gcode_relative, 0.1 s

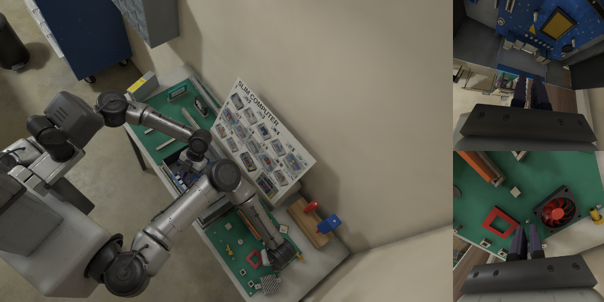R 363 -556 40, 0 0 -100, 67 -75 0, 9. L 419 -117 118, -55 -1 -84, 2 -100 0, 12. Base. Camera 93 -423 1254, 40 19 -90, 57 -82 8

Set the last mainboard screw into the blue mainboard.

T1 G91 G1 X-0.5 Y-0.6 Z-5.5 A0.0 B0.0 C0.0 S8.9
